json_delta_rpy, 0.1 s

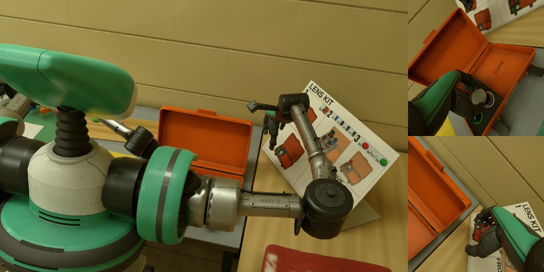R 515 -386 187, 0 0 -100, 97 26 0, 60, tips 15 9 125, 21 84 125, 4 84 125, -12 85 122, -27 87 109. L 358 -116 87, -2 0 -100, -89 45 2, 33, tips 15 -23 124, 24 -72 125, 5 -71 125, -10 -43 56, -22 -42 51. Base. Camera -520 -369 950, 78 14 -60, 22 -98 5

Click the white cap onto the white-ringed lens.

{"left": {"position": {"x": -1.2, "y": -0.6, "z": -4.6}, "rotation": {"roll": -2.0, "pitch": -1.0, "yaw": 0.0}, "grip": 0.19}}
